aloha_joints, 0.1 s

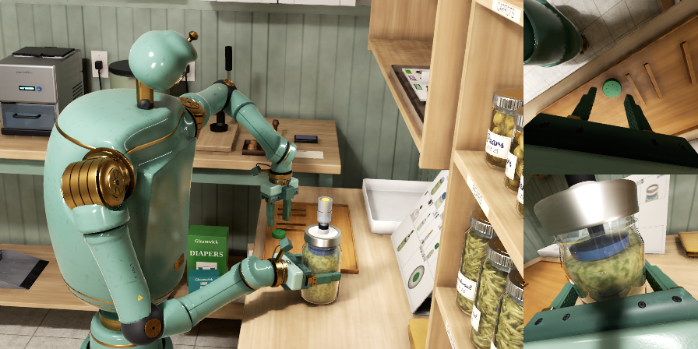R joints 23 5 -56 95 -26 -25 -127, 489 128 79, 75 65 -10, 66 -75 0, 98. L joints 79 94 -97 131 97 -82 31, 303 404 60, 0 -1 -100, 54 84 0, 50. Torso joints 305. Base. Camera 710 -1368 901, -23 90 -36, 96 26 3
[1.382, 1.635, -1.695, 2.280, 1.687, -1.430, 0.537, 0.46, 0.403, 0.088, -0.971, 1.652, -0.454, -0.431, -2.215, 0.89, 0.305, 0.000, 0.000, 0.000]

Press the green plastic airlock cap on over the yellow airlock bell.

[1.366, 1.623, -1.706, 2.262, 1.658, -1.396, 0.444, 0.53, 0.403, 0.088, -0.971, 1.654, -0.455, -0.432, -2.215, 0.80, 0.305, 0.000, 0.000, 0.000]
